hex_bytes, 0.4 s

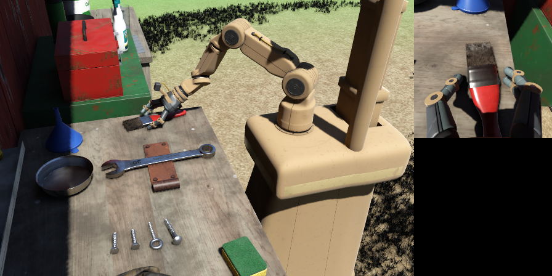R -199 716 1144, -79 57 -21, -33 -11 94, 67, tips 0 -41 122, 10 40 123, -10 41 123. Camera 1612, 0 57 82, 100 0 0

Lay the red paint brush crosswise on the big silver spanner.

8008008008008008009DD8008A780180074180080073D801
